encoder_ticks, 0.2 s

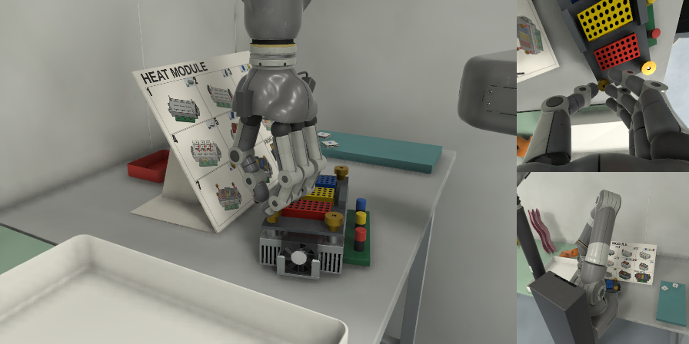R joints -7 37 45 129 -59 39 -109, 339 298 116, 0 0 -100, -99 -14 0, 10, tips 0 -20 176, 30 17 178, 0 14 177, -30 17 178. Torso joints 846. Base. Camera -68 699 361, 69 -63 -35, -68 -73 0
1971,2465,2559,3513,1376,2491,808,10,0,-20,176,30,17,178,0,14,177,-30,17,178,846,0,0,2048

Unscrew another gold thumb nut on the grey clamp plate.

1971,2465,2559,3513,1376,2491,807,14,0,-20,176,30,17,178,0,18,178,-30,17,178,846,0,0,2048
